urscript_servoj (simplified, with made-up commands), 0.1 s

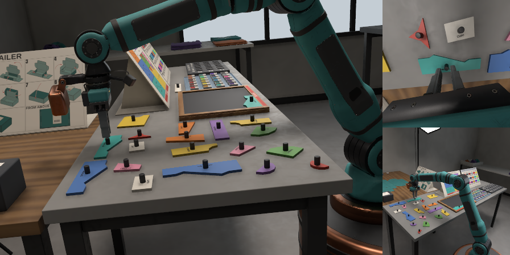R joints -25 24 80 0 75 5, 818 350 43, 0 0 -100, -34 94 0, 22. Camera 377 1248 331, 21 -93 -30, -98 -19 -9
servoj([-0.4333, 0.4261, 1.3930, -0.0019, 1.3158, 0.0843])
rq_move(204)

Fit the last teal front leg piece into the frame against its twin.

servoj([-0.4334, 0.4319, 1.4174, -0.0021, 1.2853, 0.0845])
